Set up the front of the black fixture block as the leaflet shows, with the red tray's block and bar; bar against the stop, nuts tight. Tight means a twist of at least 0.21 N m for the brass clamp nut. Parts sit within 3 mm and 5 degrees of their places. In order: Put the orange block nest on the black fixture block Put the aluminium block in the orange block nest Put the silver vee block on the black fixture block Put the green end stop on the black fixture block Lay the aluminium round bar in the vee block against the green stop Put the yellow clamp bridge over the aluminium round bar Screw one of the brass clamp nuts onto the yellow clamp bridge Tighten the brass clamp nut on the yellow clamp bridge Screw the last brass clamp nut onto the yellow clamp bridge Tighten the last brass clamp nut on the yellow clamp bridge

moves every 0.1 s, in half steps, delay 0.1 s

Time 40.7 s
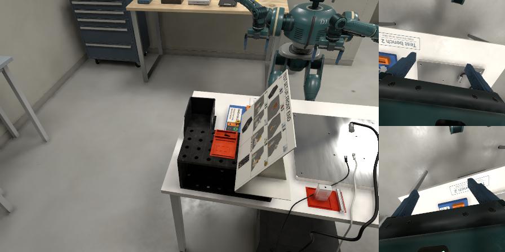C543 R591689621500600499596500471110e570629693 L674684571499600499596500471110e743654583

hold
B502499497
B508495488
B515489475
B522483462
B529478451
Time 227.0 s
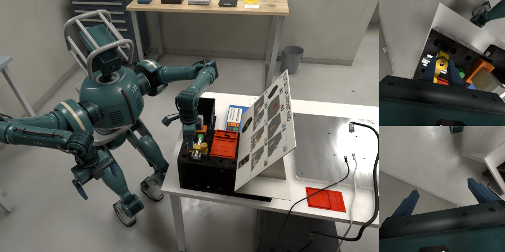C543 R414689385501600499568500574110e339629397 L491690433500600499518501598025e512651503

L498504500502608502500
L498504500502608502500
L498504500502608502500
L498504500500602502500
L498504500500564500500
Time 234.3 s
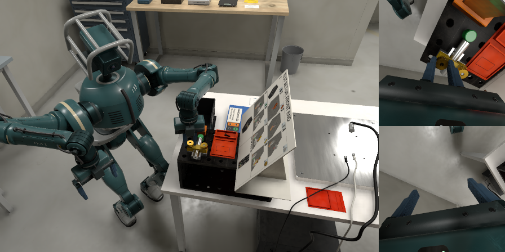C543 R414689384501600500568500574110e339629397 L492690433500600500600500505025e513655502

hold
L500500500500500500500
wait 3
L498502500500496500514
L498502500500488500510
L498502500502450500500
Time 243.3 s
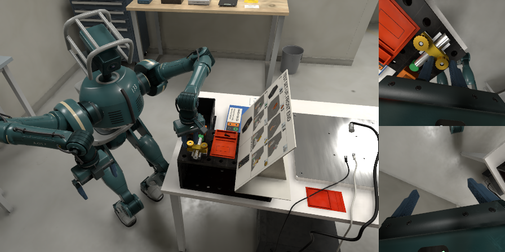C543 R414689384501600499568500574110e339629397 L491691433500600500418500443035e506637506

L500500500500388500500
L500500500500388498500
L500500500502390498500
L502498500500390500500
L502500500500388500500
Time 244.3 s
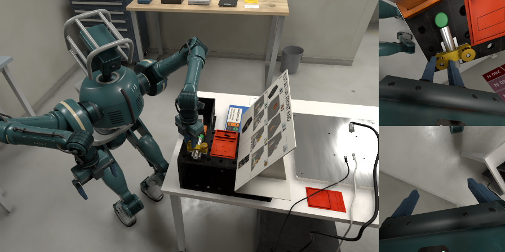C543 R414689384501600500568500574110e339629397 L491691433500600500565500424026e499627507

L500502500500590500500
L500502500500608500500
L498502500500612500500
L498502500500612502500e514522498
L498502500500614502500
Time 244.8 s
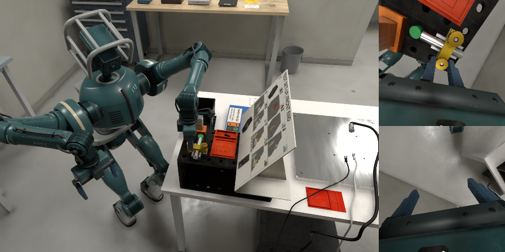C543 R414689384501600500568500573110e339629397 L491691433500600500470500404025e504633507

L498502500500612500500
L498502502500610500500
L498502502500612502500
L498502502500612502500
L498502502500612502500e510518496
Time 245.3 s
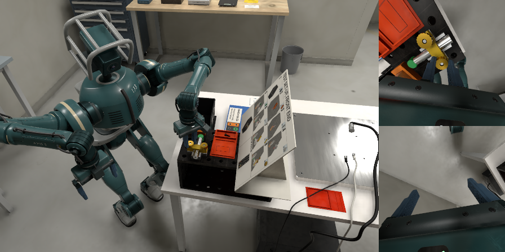C543 R414689384501600500568500574110e339629397 L491691433500600500403500477025e508640506

L498502502502610502500
L498502502502612502500
L498502502500612502500
L498502502500612502500
L498502502502610502500e505516495
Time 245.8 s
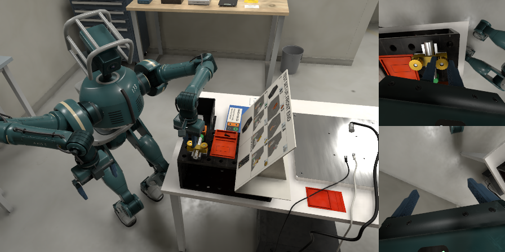C543 R414689384501600500568500574110e339629397 L491691433501600499424501566025e510645505

L498502502502610502500
L498502500502612502500
L498502500502612502500
L498502500502612502500
L498502500502612502500e501510496
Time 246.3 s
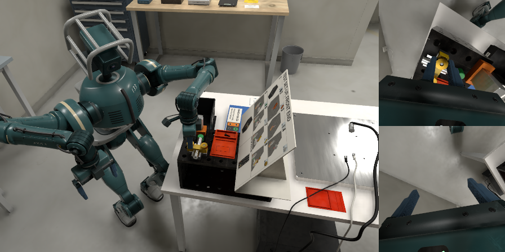C543 R414689385501600500568500574110e339629397 L491691433500600499518501598025e512650504

L498502500502612502500
L498502500502610502500
L498502500500610502500
L498502500500612502500
L498502500500606500500
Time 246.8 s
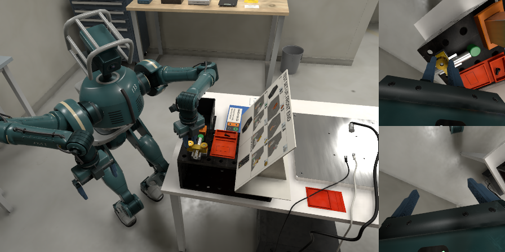C543 R414689384501600500568500574110e339629397 L491691433500600500594500535025e512654503

L498502500500566500500
L498502500500524502500
hold
hold
L498502500500496500515
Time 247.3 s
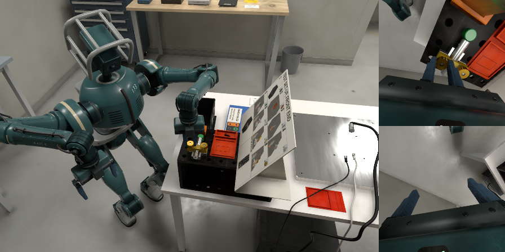C543 R414689384501600500568500574110e339629397 L491691433500600500600500505025e513655502

L498502500500488500510
L498502500500450502500
L500500500500410500500e497482505
L500500500500392500500
L500498500500390500500
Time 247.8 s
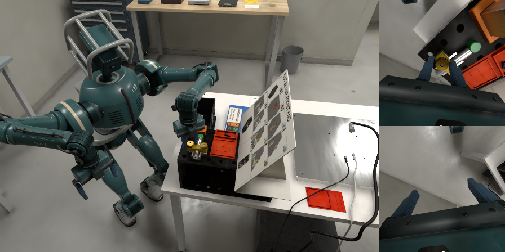C543 R414689384501600500568500574110e339629397 L491691433500600500575500566035e512652503

L502500500500388500500
L500500500500388500500
L500500500500388500500
L500500500500390498500e495480505
L500500500500388498500
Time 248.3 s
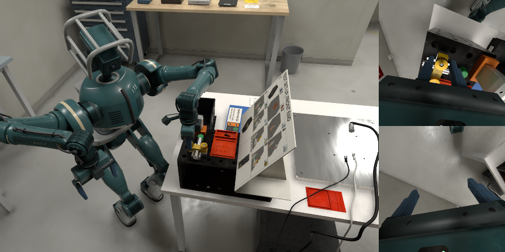C543 R414689384501600499568500574110e339629397 L491691433500600500480500598035e511649504

L500500500500390500500
L500500500500390500500
L500500500500388500500e492478503
L500500500500388500500
L500498500500388500500
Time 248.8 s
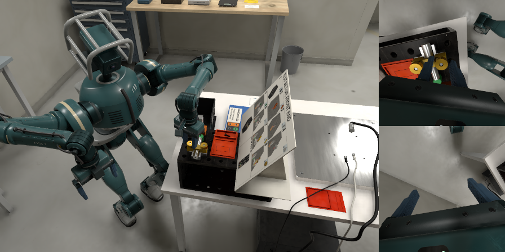C543 R414689384501600499568500574110e339629397 L491691433500600500405500532035e510644505

L502500500500390500500
L502500500500390498500
L500500500500390498500e488476504
L498500500500388500500
L500498500500388500500
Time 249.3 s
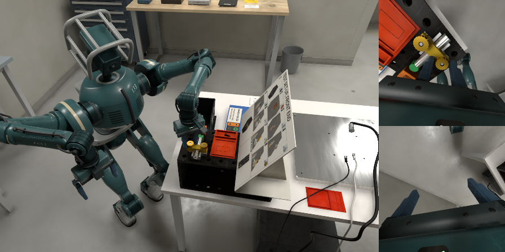C543 R414689384501600500568500574110e339629397 L491691433500600500424500435035e507638506

L502500500500388500500
L500500500500388500500e484474503
L500500500500390500500
L500498500500390498500
L500500500500390500500
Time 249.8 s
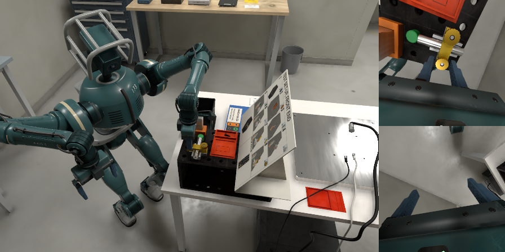C543 R414689384501600500568500574110e339629397 L491691433500600500508500400035e503632507

L500500500500388500500
L502500500502396500465
L502498500500438500500
L500500500
hold
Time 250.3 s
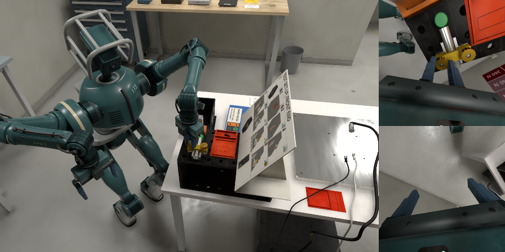C543 R414689384501600499568500574110e339629397 L491691433500600500570500428026e500628507

hold
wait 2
L500500500500546500500
L500500500500592500500e514516498
L500500500500608500500
L498500500500610500500
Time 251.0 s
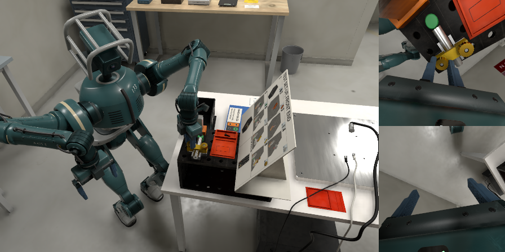C543 R414689384501600499568500574110e339629397 L491691433500600500523500403026e503631507

L498500502500610502500
L498500502502610502500
L498500500500610500500
L498500500500612500500
L498502500500610500500e508518497
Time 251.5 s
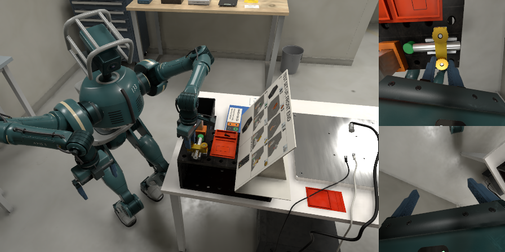C543 R414689384501600500568500574110e339629397 L491691433500600500428500431025e507638506

L498502502500610502500
L498502502500610502500
L498502502500610502500
L498502502500610502500
L498502502502610502500e505514495
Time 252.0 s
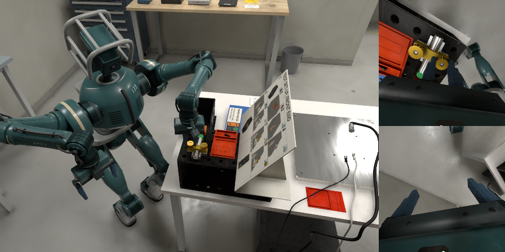C543 R414689384501600500568500574110e339629397 L491691433500600499401500516025e510644505

L498502502502610502500
L498502502500608502500
L498502502500586502500
L498502502502564502500
L498502500502554502500
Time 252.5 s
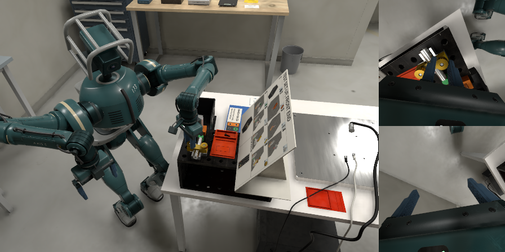C543 R414689384501600500568500574110e339629397 L491691433500600499452501588025e511647504

L498502500502552502500
L498502500502554502500
L498502500502554502500
L498502500502554500500
L498502500500550500500e500502498
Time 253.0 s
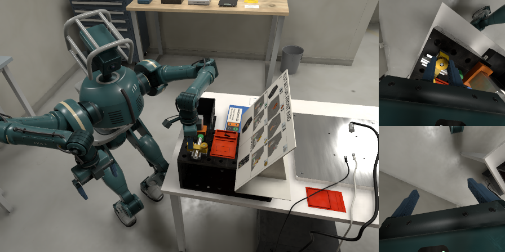C543 R414689385501600499568500574110e339629397 L491691433500600500499500600025e512650504

L500500500500498500500
hold
hold
hold
hold
L500500500500510500500
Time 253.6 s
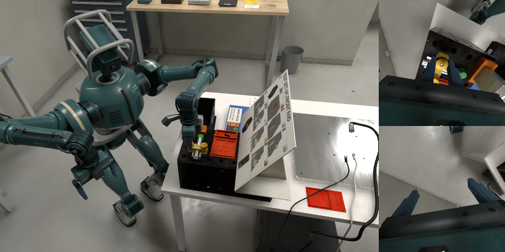C543 R414689384501600500568500573110e339629397 L491691433500600499505501600025e511649504

L500500500500520500500
L500500500500516500500
L500500500500510500500
hold
hold
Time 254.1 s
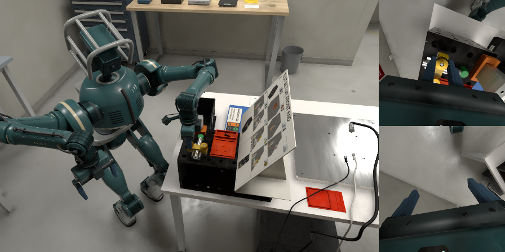C543 R414689384501600499568500574110e339629397 L491691433500600499513501599025e512650504

L500500500500504500514
L500500500500504500513
hold
hold
hold
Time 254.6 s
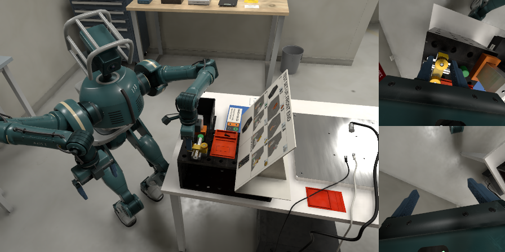C543 R414689384501600500568500574110e339629397 L491691433500600499515501599038e512650504

hold
L500486500
L500472500500500500512
L500456500
L500444500500498500527
L494430499500494500500e477454498
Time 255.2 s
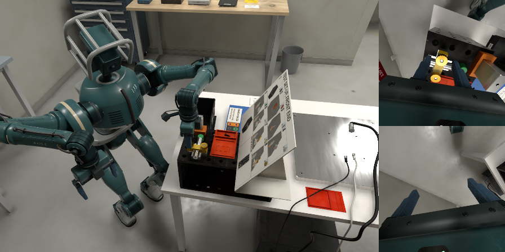C543 R414689384501600500568500574110e339629397 L491684433500600499515501599055e510646503

L488424498500490500524e469442499
L486428498500486500500e464438500
L484440501500484500513e467450499
L486452500500486500500
L490468500500490500500
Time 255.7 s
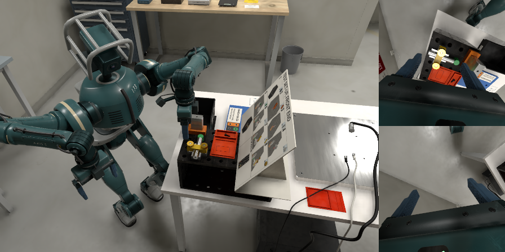C543 R414689384501600500568500574110e339629397 L488666433500600499503501600090e502633503

L496484499500494500500
hold
hold
hold
hold
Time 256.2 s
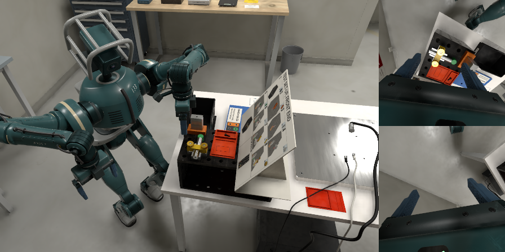C543 R414689384501600500568500574110e339629397 L487663433500600499500501600090e501632502

hold
hold
hold
hold
hold
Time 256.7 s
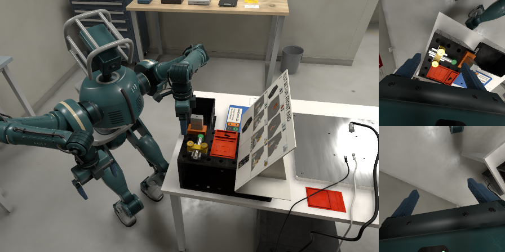C543 R414689384501600500568500574110e339629397 L487663433500600500500500600090e501632502

done
